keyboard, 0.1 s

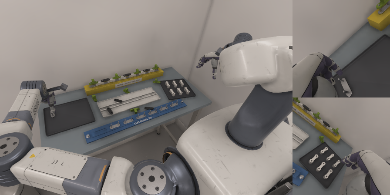R 360 457 747, 0 100 0, -49 0 87, 96, tips 15 -12 123, 21 106 124, 4 106 125, -13 107 122, -28 104 102. L -427 632 594, 1 100 -1, 38 -1 -93, 33, tips 15 -13 124, 15 -80 126, 6 -43 74, -10 -40 66, -21 -39 60. Base. Camera 712, 5 67 74, 100 -8 0

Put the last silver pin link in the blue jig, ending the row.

L> a8 f5 w1 q2 x1
